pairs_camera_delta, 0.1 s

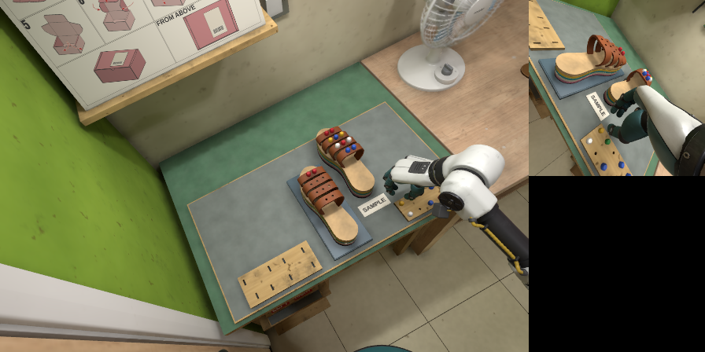R 344 41 828, 17 47 87, -80 -44 40, 20, tips 15 29 124, 23 64 126, 6 65 125, -10 40 66, -21 39 60. Base. Camera 896, -17 -46 -87

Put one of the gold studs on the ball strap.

position x=+19 y=+15 z=+25 grip=-1 thumb thumb_x=+0 thumb_y=+0 thumb_z=+0 index index_x=+0 index_y=+0 index_z=+0 middle middle_x=+0 middle_y=+0 middle_z=+0 ring ring_x=+0 ring_y=+0 ring_z=+0 little little_x=+0 little_y=+0 little_z=+0 | base forward=+0 left=+0 turn_left=+0.0
